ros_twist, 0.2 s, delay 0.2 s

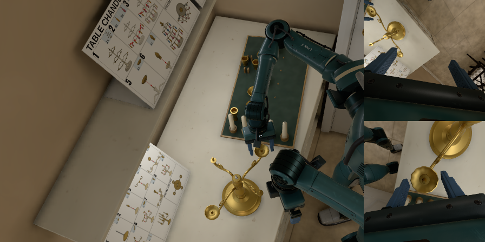R 375 -201 195, 3 26 -97, 100 -10 0, 67. L 398 122 582, 0 0 -100, 0 100 0, 110. Base. Camera 525 443 1626, 7 -52 -85, -95 22 -21

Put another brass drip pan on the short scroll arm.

right_twist: {linear: {x: -0.012, y: -0.068, z: 0.088}, angular: {x: -0.02, y: 0.00, z: 0.00}}
right_gripper: {position: 0.073}
left_twist: {linear: {x: 0.000, y: 0.000, z: 0.000}, angular: {x: 0.00, y: 0.00, z: 0.00}}
left_gripper: {position: 0.110}
cmd_vel: {linear: {x: 0.000, y: 0.000}, angular: {z: 0.00}}
